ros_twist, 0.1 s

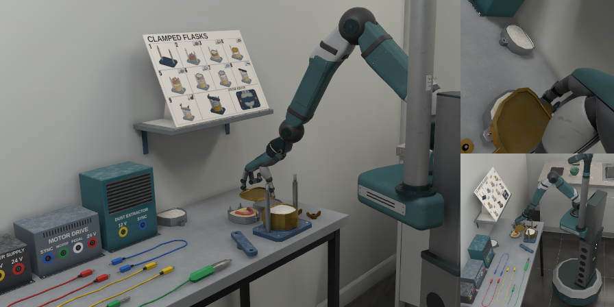R 491 319 100, 4 -2 -100, 79 62 2, 59, tips 14 -4 125, 15 96 125, 6 45 63. Base. Camera -972 971 615, 91 -35 -23, -37 -93 -4

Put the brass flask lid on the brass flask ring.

twist: {linear: {x: -0.210, y: -0.081, z: 0.011}, angular: {x: 0.00, y: 0.00, z: 0.15}}
gripper: {position: 0.044}
thumb: {thumb_x: 0.000, thumb_y: 0.000, thumb_z: 0.000}
index: {index_x: 0.000, index_y: 0.000, index_z: 0.000}
middle: {middle_x: 0.000, middle_y: 0.000, middle_z: 0.000}
cmd_vel: {linear: {x: 0.000, y: 0.000}, angular: {z: 0.00}}
